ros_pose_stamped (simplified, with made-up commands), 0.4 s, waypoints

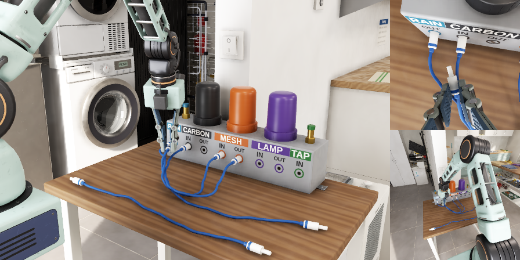R 582 81 844, 18 8 -98, 41 -91 -1, 14. Base. Camera -241 -600 1209, 78 56 -29, 58 -81 0
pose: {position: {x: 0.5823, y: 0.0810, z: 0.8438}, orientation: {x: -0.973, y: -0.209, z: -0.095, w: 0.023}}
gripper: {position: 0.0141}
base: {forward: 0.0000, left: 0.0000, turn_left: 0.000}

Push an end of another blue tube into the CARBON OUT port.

pose: {position: {x: 0.6145, y: 0.0318, z: 0.8272}, orientation: {x: -0.995, y: -0.012, z: -0.098, w: 0.002}}
gripper: {position: 0.0003}
base: {forward: -0.0001, left: 0.0000, turn_left: 0.000}
